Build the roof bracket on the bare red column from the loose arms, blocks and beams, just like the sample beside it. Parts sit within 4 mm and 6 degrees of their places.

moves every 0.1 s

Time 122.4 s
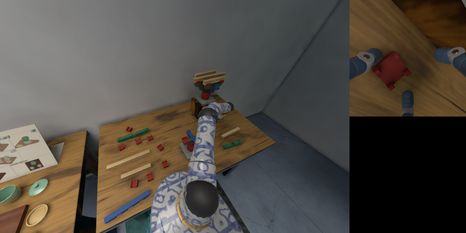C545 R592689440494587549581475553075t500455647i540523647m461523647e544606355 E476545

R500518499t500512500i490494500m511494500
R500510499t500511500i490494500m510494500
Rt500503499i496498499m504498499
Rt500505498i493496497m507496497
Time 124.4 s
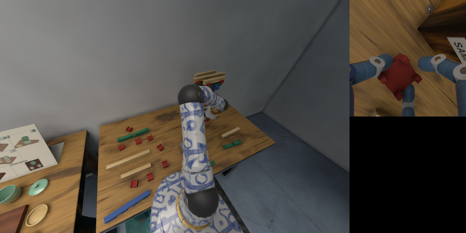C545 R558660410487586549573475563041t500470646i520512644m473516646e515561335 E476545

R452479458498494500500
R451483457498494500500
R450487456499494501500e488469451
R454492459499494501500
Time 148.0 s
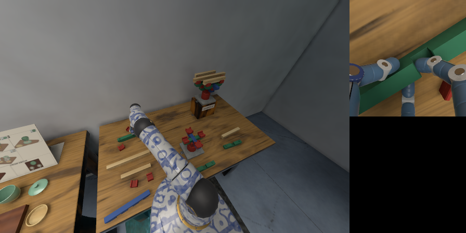C545 R423694397483598491417491555024t500480645i516510645m483511645e468604335 E476545

R503473500
R515460499
R529454499i494496497m508493496
R542456499500501500500
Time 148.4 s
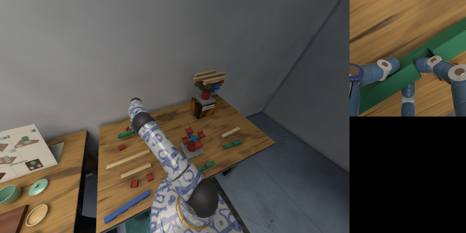C545 R428680397483598492417490555024t500480645i516510645m483511645e470590333 E476545

R550460499
R554464499499501499500e519461491
R556467498e520466492
R558469496499501499500e523467491
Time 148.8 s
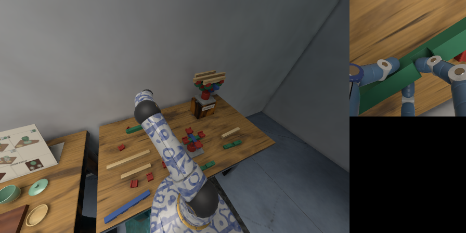C545 R450665397483598492418490557024t500479645i516509645m483510645e479572328 E476545

R559472494m507492496e525469491
R559475491e525471490
R559478487499501499500e525473489
R561480484e525475488
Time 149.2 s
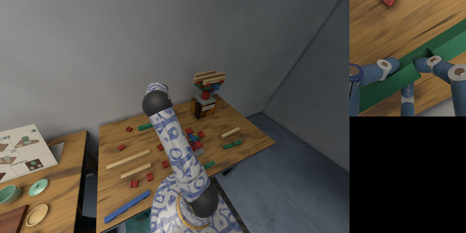C545 R471655394482598493419490557024t500479645i516509645m482510645e489559324 E476545

R561483482499501500500e525477487
R560487480
R560490477499501499500
R559492475499501499500
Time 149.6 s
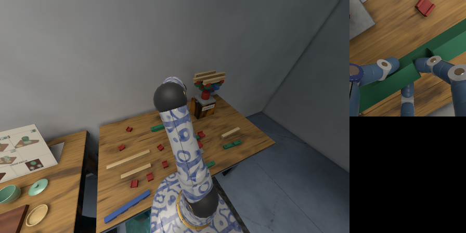C545 R500649385482598493420490559024t500479645i516509645m482510645e500550318 E476545

R559493474499501499500
R559494473
R558496473499501499500
R554498475t500508497i495496498
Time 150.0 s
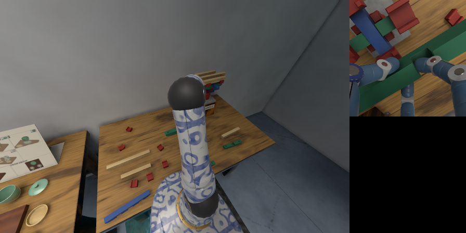C545 R524646374482598493421490560024t500479645i516509645m482510645e511544313 E476545

R547500479e514497497
R531507486e507501503
R515513493e502504508
R506510498
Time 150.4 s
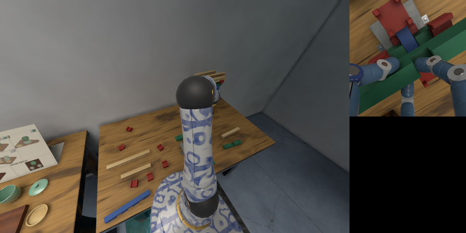C545 R538649368482598493421490560024t500479646i516509645m482510645e515544313 E476545

hold
hold
hold
R500503500499501501500
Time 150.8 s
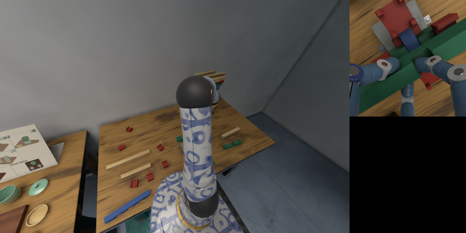C545 R538650368483598493421491560024t500479646i516509645m482510645e515544314 E476545

R500506500499501502500
R500506500499500502500
R500505500
R500505500
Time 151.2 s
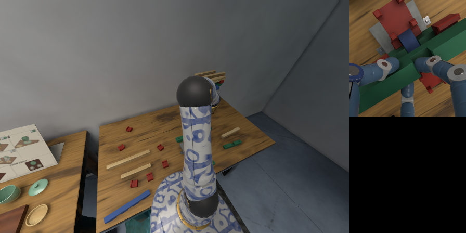C545 R538652368481598491421490561024t500479646i516509645m482510645e515545316 E476545

R500504500
R500502500i496497498m507492496
hold
hold
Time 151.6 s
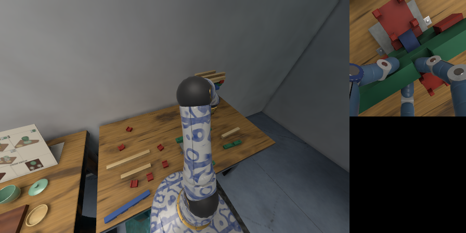C545 R538654368481598491421490561024t500479646i516509645m482510645e515546317 E476545

hold
R500501500
R500503500
R500504500
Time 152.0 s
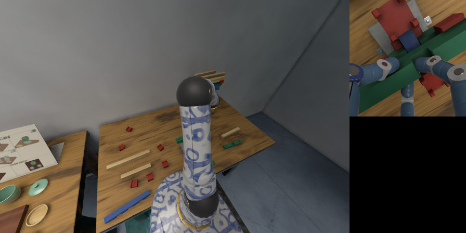C545 R538655368481598491421490561024t500479646i516509645m482509645e515546317 E476545

R500503500
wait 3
Rt500505498i498498499m504496498
Rt500500499i500499500m501500500
R500499499t500499500i501500500m499500500
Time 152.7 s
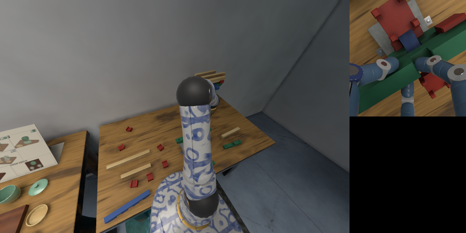C545 R538655368481598491421490561026t500478646i517509646m482510646e515546318 E476545

Rt500498500i501501500m498501500
R500499500t500498500i502502500m498501500
R500496500t500497500i503502500m498501500
R500485500t500492500i509505500m493504500
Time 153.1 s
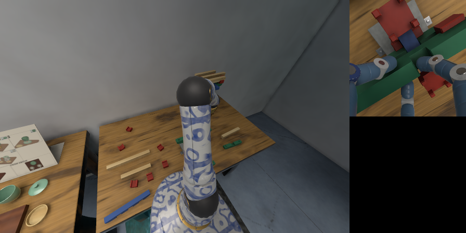C545 R538655368481598491421490561030t500475646i519511646m480511646e515546317 E476545

R501473498t500489501i512507501m489506501
R505464490m491506501
R511465480
R517491466500500500500t500498500i503502500
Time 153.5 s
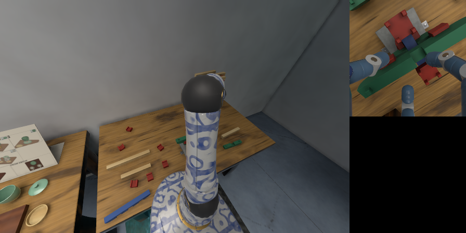C545 R542641362481598492421490561054t500465647i530517647m470518647e518540307 E476545

R521521458m499501500
R521541459
R519549462500499499500m499500500e504507516
R517552466
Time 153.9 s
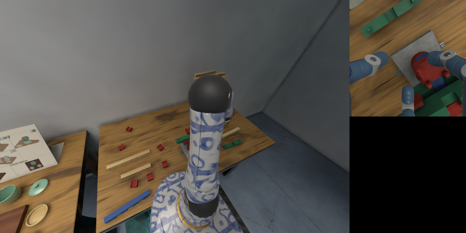C545 R550659345481598492421489560056t500464646i531518647m469518647e522540306 E476545

R516553468
R515550472500500498500
R513544475
R509535482
